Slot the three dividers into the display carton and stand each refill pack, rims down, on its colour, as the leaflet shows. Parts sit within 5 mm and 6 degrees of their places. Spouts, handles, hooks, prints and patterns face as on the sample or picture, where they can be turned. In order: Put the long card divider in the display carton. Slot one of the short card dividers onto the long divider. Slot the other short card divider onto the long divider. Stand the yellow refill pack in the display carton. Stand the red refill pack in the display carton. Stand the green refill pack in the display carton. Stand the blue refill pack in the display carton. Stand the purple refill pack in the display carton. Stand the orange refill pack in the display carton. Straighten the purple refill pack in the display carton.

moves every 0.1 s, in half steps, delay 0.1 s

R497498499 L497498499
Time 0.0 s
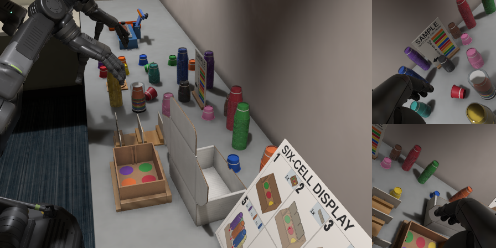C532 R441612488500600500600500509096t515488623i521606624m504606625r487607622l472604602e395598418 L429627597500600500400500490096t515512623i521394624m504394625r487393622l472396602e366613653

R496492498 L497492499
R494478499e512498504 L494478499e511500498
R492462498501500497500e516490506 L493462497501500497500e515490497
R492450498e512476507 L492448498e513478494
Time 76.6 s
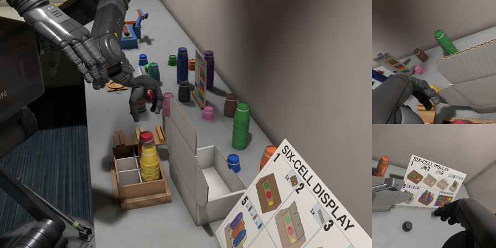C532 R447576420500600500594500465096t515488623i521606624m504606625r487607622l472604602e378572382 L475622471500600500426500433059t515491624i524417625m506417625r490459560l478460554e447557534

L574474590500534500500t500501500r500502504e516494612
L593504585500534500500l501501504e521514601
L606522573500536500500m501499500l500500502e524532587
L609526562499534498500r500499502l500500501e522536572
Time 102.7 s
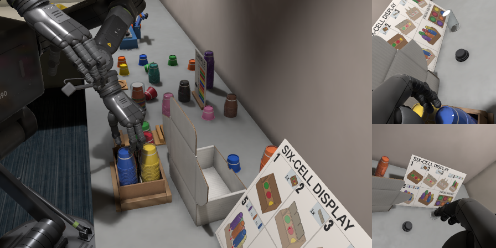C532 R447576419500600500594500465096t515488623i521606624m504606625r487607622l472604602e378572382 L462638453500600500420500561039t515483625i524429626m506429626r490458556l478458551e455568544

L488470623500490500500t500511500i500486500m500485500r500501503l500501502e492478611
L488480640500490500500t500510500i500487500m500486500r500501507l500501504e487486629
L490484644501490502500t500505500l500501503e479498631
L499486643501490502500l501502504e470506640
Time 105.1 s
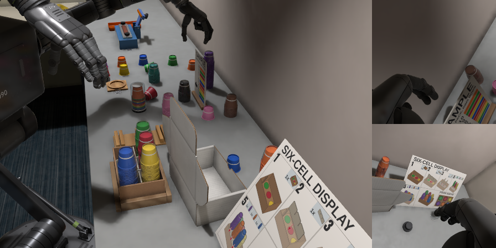C532 R447576420500600500594500465096t515488623i521606624m504606625r487607622l472604602e378572381 L513622601499600500403500524067t515494625i524413626m506412626r490459566l479461560e418597627

L564516614502488499500e540472473
L551536591502490499500e537482476
L537552562501492497500
L518552531
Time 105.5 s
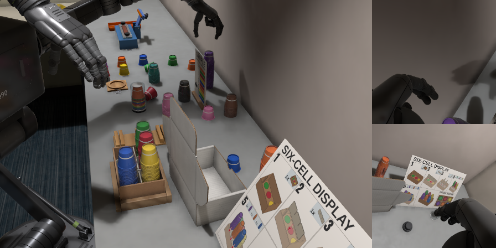C532 R447576420500600500594500465096t515488623i521606624m504606625r487607622l472604602e377571381 L526628623499600500401500516067t515494625i524413626m506412626r490459566l479461560e426591621

L506540513502496499500
L500518500502498499500
hold
hold
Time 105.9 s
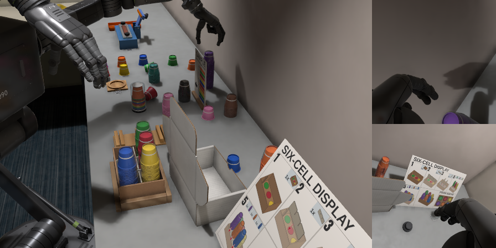C532 R447576420500600500594500465096t515488623i521606624m504606625r487607622l472604602e377571381 L527634624500600500401500515067t515494625i524413626m506412626r490459566l479461560e427593621

L497496499
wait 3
L497496495
L496496493
hold
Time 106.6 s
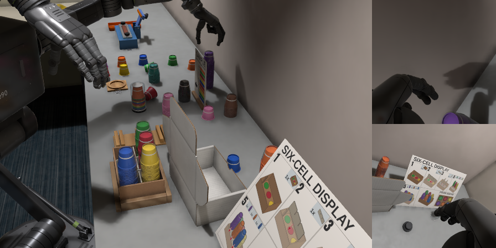C532 R447576420500600500594500465096t515488623i521606624m504606625r487607622l472604602e377571381 L527634624500600500401500515067t515494625i524413626m506412626r490459566l479461560e426593621

hold
hold
L499516498t500498500i500503500m500504500
L502534499t500497500i500504500m500505500
L502548499t500497500i500504500m500505500
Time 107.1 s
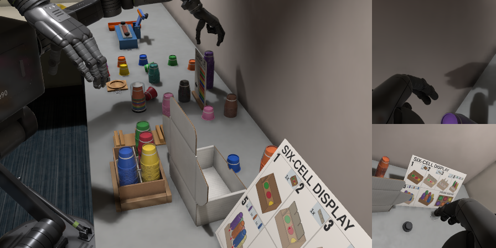C532 R447576420500600500594500465096t515488623i521606624m504606625r487607622l472604602e377571381 L527635624500600500401500515066t515494625i524414626m506413626r490459566l479461560e426593621

L500548500t500497500i500504500m500505500
L499540498t500497500i500505500m500505500
L496526498t500497500i500505500m500506500
L498514497t500496500i500505500m500506500
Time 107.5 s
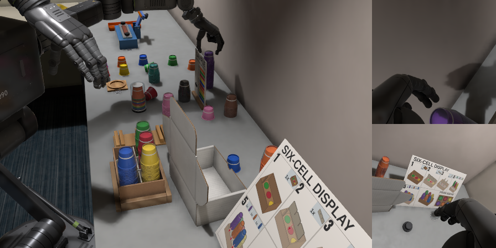C532 R447576420500600500594500465096t515488623i521606624m504606625r487607622l472604602e377571381 L527645624500600500401500515054t515490625i524420626m506421626r490459566l479461560e426596622

Lt500496500i500505500m500506500
L499500498t500496500i500506500m500506500
Lt500496500i500506500m500506500
Lt500495500i500506500m500506500
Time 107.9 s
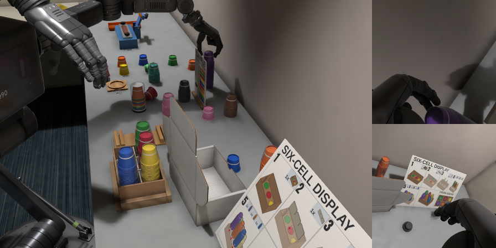C532 R447576420500600500594500465096t515488623i521606624m504606625r487607622l472604602e377571381 L527647624500600500401500515042t515485625i524427626m506429626r490459566l479461560e426596622

Lt500495500i500506500m500506500
Lt500500499i500506499m500501499
Lt500496499i500502499m500503498
Lt500490498i500502499m500504498r500500498l500500498
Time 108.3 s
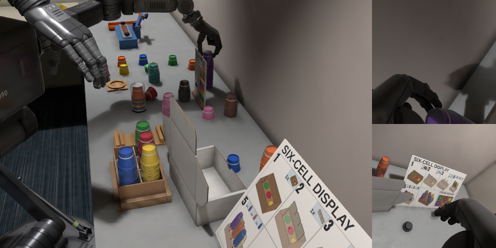C532 R447576420500600500594500465096t515488623i521606624m504606625r487607622l472604602e377571381 L527647624500600500401500515037t515484625i524433626m506432626r490459566l479461560e426596622

L497492499t501490499r500500497
L497486499l501500497
L497470499t501493499r500500497
L496454498i499503499r500500497l501500497
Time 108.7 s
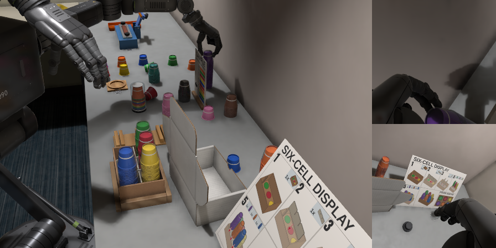C532 R447576420500600500594500465096t515488623i521606624m504606625r487607622l472604602e377571381 L527646624500600500401500515035t515482624i524432625m506432625r490459563l479461557e426596622

L494432499500502500500
L489412502500504500500r500499498l500499498e502478496
L477392508500506500500e493474500
L461378517500506500500e486474504
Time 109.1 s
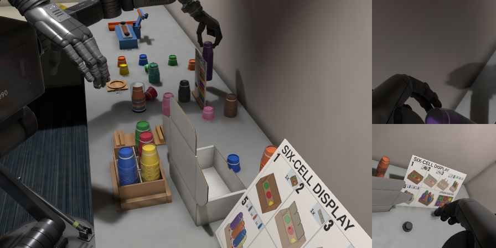C532 R447576420500600500594500465096t515488623i521606624m504606625r487607622l472604602e377571381 L527634624500600500401500516035t515482624i524432625m506433625r490459560l479461554e426594621

L436380519500508500500
L410398509500508500500t500493500m500504499r500499498l500499499
L391430484501508502500t500492500i500504500m500505499
L381462452501508502500t500491499r500499498l500499498
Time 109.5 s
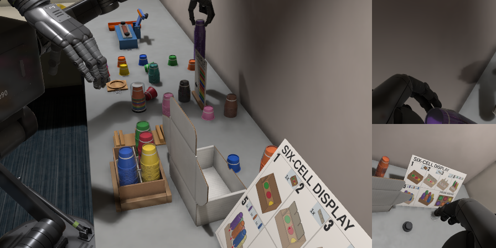C532 R447576420500600500594500465096t515488623i521606624m504606625r487607622l472604602e377571381 L513610627501600500402501521034t515482624i524432625m506433625r490458559l479459553e418595627

L388488421501508502500r500499498
L400498396499508503500i499504499
L414498382499508503500
L426498371498508501500
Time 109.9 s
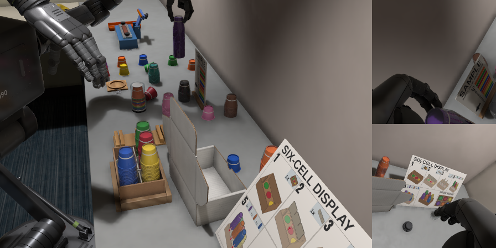C532 R447576420500600500594500465096t515488623i521606624m504606625r487607622l472604602e377571381 L492608611501600501403501526034t515481624i524433626m506433626r490457557l478459552e408607631

L433500367498510501500
L438502366499510503500
L438502366499508503500
L438500363498508501500
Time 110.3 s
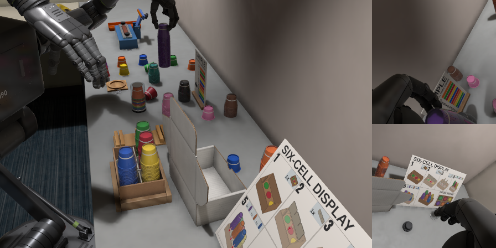C532 R447576420500600500594500465096t515488623i521606624m504606625r487607622l472604602e377571381 L481608590501600501405501531033t515481624i523433625m506433626r490457557l478459552e407608631

L440502362498508501500
L443504360498510501500
L446508361499510503500
L446510361498510501500e551426468
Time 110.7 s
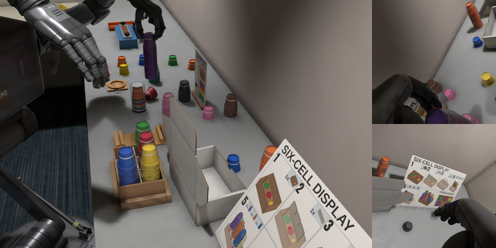C532 R447576420500600500594500465096t515488623i521606624m504606625r487607622l472604602e377571382 L470608564501600501407501536033t515481624i523433625m506433626r490457557l478459552e412601629

L449512361498508501500e556412461
L450514363498508501500e560402446
L452518363499508503500e568398426
L456520361498508501500e571398407
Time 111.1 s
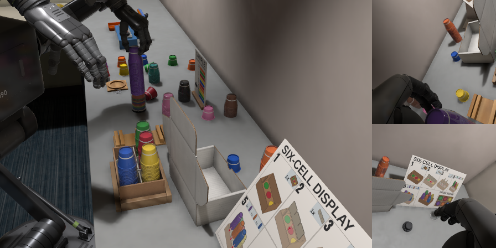C532 R447576420500600500594500465096t515488623i521606624m504606625r487607622l472604602e377571382 L460611537501600501409500541033t515481624i523433625m506433626r490457557l478459552e423584621

L460522361498508501500e572402387
L464524359498508501500e570412370
L476526360498508501500e563428360
L488530359498508501500
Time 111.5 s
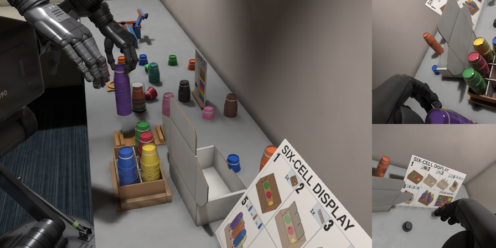C532 R447576420500600500594500465096t515488623i521606624m504606625r487607622l472604602e377571382 L451616507500600501411500546033t515481624i523433625m506433626r490457557l478459552e440561593

L503530371497508499500
L516528391497508499500
L525522421
L525516447
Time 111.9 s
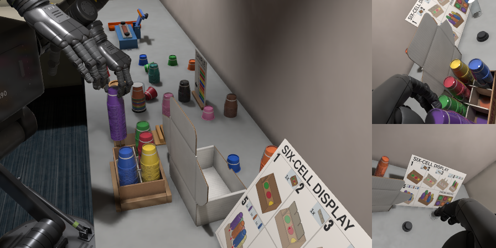C532 R447576419500600500594500465096t515488623i521606624m504606625r487607622l472604602e377571382 L453622482500600501414500551033t515481624i523433625m506433626r490457557l478459552e449558570

L518508473497502499500e508504476
hold
hold
hold
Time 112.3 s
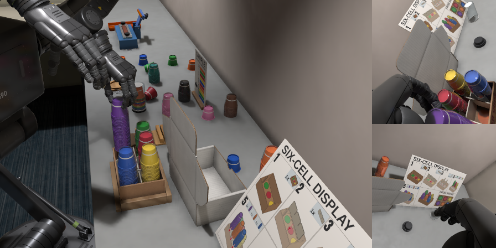C532 R447576420500600500594500465096t515488623i521606624m504606625r487607622l472604602e377571382 L456623477500600500414500552033t515481624i523433625m506433626r490457557l478459552e449558567

hold
hold
hold
L499500503
hold
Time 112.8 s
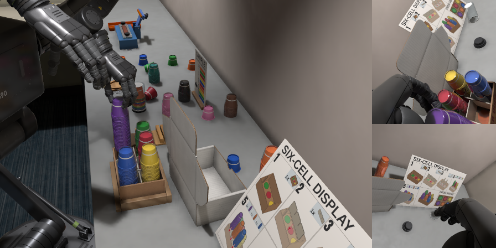C532 R447576420500600500594500465096t515488623i521606624m504606625r487607622l472604602e377571382 L456623477500600500414500552033t515481624i523433625m506433626r490457557l478459552e450559567

hold
hold
L496508505
L494516506
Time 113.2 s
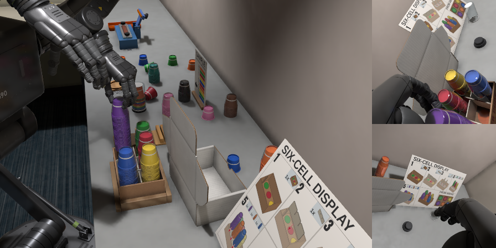C532 R447576420500600500594500465096t515488623i521606624m504606625r487607622l472604602e377571382 L456624478500600500414500552033t515481624i523433625m506433626r490457557l478459552e450559567

L496522505
L499518503
L498518501
L497516502
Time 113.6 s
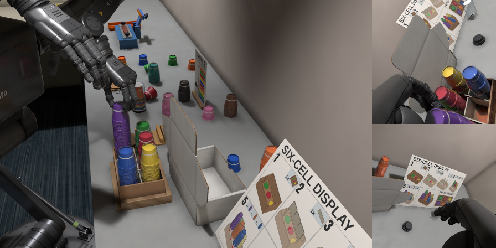C532 R447576420500600500594500465096t515488623i521606624m504606625r487607622l472604602e377571382 L456628478500600500414500552033t515481624i523433625m506433626r490457557l478459552e451561566

L497510502
hold
Lt501492499i500503499m499505498l500499499
hold
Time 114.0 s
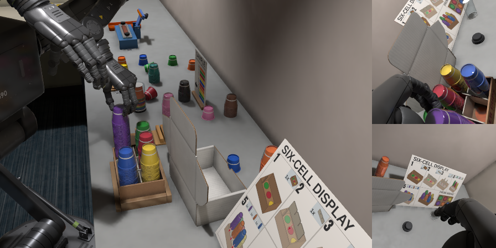C532 R447576420500600500594500465096t515488623i521606624m504606625r487607622l472604602e377571382 L455630478500600500414500552033t515481624i523433625m506433626r490457557l478459552e451562566

hold
L498516501
L498536501
L498556501e515524483
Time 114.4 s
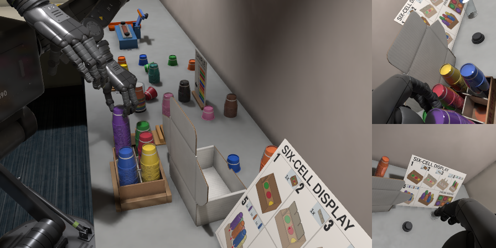C532 R447576420500600500594500465096t515488623i521606624m504606625r487607622l472604602e377571382 L455632478500600500414500552033t515481624i524433625m506433625r490457556l478458551e452562566

L499560503e514524481
L498554501
L497538502500500500500
L497524502
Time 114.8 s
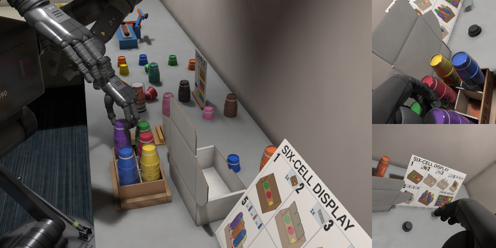C532 R447576420500600500594500465096t515488623i521606624m504606625r487607622l472604602e377571382 L455644478500600500414500552033t515481624i524433625m505433625r490457556l478458551e455568562

L499512503
hold
hold
L498498501
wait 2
L499496503t500496499i500502499m500502499
L499492503t499500500i500501500m500501500
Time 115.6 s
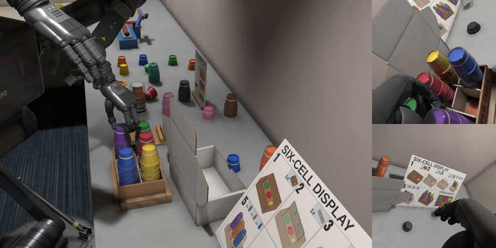C532 R447576420500600500594500465096t515488623i521606624m504606625r487607622l472604602e377571382 L455646478500600500414500552033t515481624i524433625m505434625r490457556l478458551e456569562

L498480501t500501500i500499500m500499500
L499468503t500501500i500498500m500498500
L503448512t500501500i500497500m500497500
L513436527t500502500i500497500m500497500e477470544
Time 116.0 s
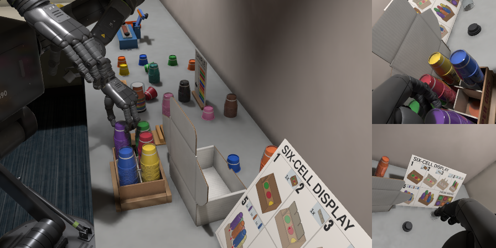C532 R447576420500600500594500465096t515488623i521606624m504606625r487607622l472604602e377571382 L455643478500600500414500552037t515484624i524432625m506432625r490457556l478458551e455568563

L532442558500498500500t500507500i500489500m500489500r500501502l501502502
L551460591t500512500i500485500m500484500r500503504l500501503
L565482608500498500500i500486500m500486500r500502506l501502506
L575494609500498500500t500504500m501492500r500501504l500501504e465540617
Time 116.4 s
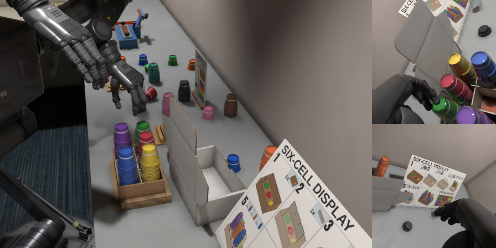C532 R447576420500600500594500465096t515488623i521606624m504606625r487607622l472604602e377571381 L463632491500600500414500551060t515493625i524418625m506418625r490459559l478459553e449567584

L587502598e466540597
L597502584500498500500t500499500r500500502l500500502e472542574
L609502567e484532544
L615504553502498499500r500500502
